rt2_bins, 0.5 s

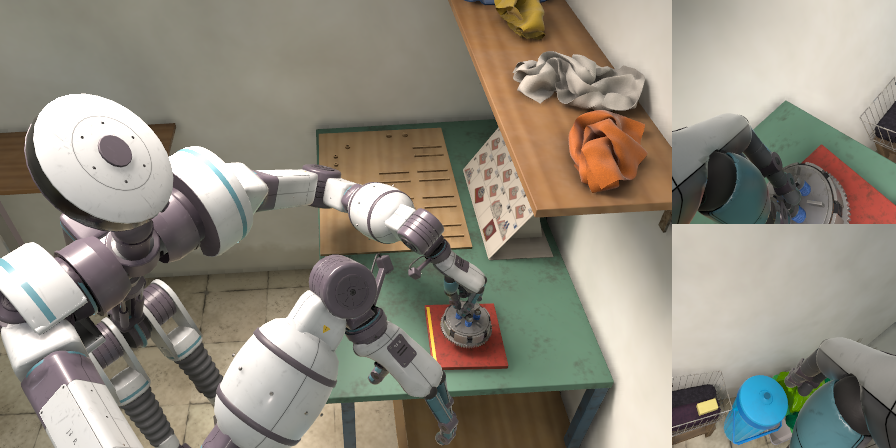R 686 100 458, 0 1 -100, 100 0 0, 119, tips 21 -14 152, 30 130 154, 6 130 155. L 526 554 129, 0 0 -100, -88 -47 0, 0, tips 13 -50 153, 33 -65 156, 9 -55 87. Base. Camera 959 -336 1351, -50 52 -69, 75 66 -4

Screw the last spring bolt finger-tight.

0 128 128 128 128 128 128 0 128 128 128 128 128 128 128 128 128 128 128 128 128 128 128 248 132 140 129 123 117 129 128 128 128 128 128 128
